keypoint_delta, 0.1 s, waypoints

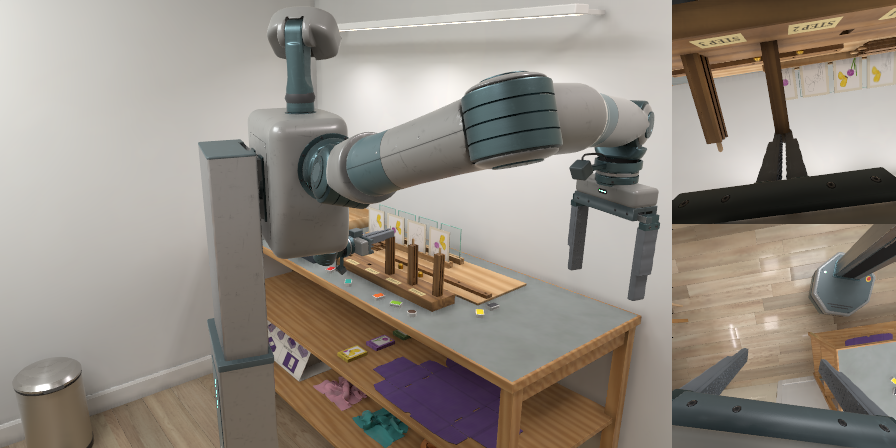R 447 376 884, 0 100 0, -31 0 95, 128. L 167 592 1797, 82 -3 58, -58 0 82, 7. Base. Camera 774, -1 30 96, 100 2 0

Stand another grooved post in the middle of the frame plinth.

R501500501498500501498499501 L500498500504504495497504505 B500500500
